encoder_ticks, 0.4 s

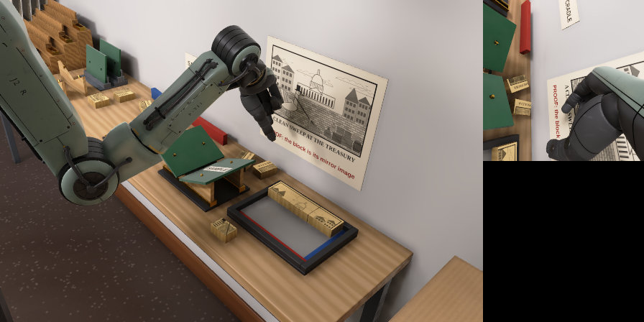R joints 47 13 118 24 -92 -66, 505 -341 177, 14 -42 -90, 95 33 0, 32, tips 19 21 148, 19 92 150, 8 52 89, -13 48 80. Torso joints 612. Base. Camera -346 -540 646, 80 25 -55, 32 -95 5
2582,2195,3386,2319,1000,1302,32,19,21,148,19,92,150,8,52,89,-13,48,80,612,0,0,2048

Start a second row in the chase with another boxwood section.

2383,2193,3415,2127,979,1699,32,20,20,148,19,92,150,7,52,89,-13,48,80,612,0,0,2048
